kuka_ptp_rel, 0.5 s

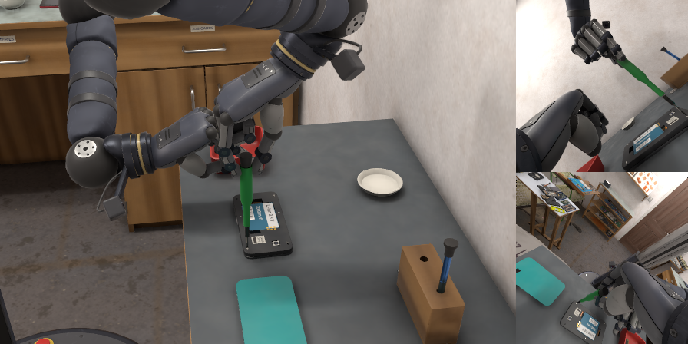R joints 75 24 -103 76 103 -99 -145, 445 -161 1025, -2 0 -100, -95 -31 2, 1, tips 16 37 124, 16 62 125, 7 45 63, -10 43 56, -22 42 51. L joints 14 -2 -84 63 -82 -92 103, 435 -49 961, 83 26 -49, -51 2 -86, 0, tips 21 -44 81, 17 -48 124, 6 -44 74, -10 -40 66, -23 -38 60. Torso joints 921. Base. Camera 509 -868 1489, -6 83 -56, 100 7 -1

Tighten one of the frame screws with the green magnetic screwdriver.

R: PTP_REL {A1 -0.26, A2 -0.20, A3 -0.03, A4 -0.43, A5 -0.17, A6 0.12, A7 -0.22}
R: GRIP(0.0)
L: PTP_REL {A1 0.02, A2 -0.03, A3 0.01, A4 -0.06, A5 0.02, A6 0.02, A7 0.01}
